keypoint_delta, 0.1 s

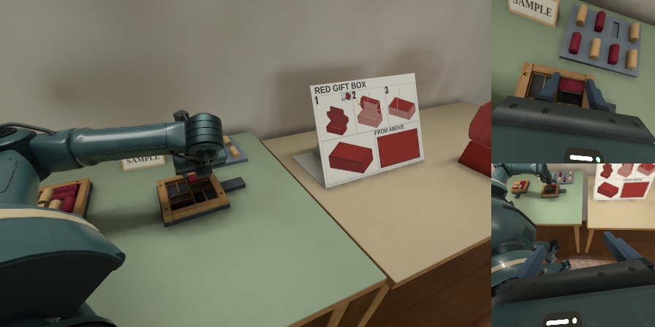R 358 33 -67, -38 62 69, 83 -10 55, 110. L -126 342 478, -27 77 58, 91 1 41, 50. Base. Head 34 34. Camera 1248, 0 56 83, 100 0 0

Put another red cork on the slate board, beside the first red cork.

R500500500 L493481502519501503499499508 B500500500
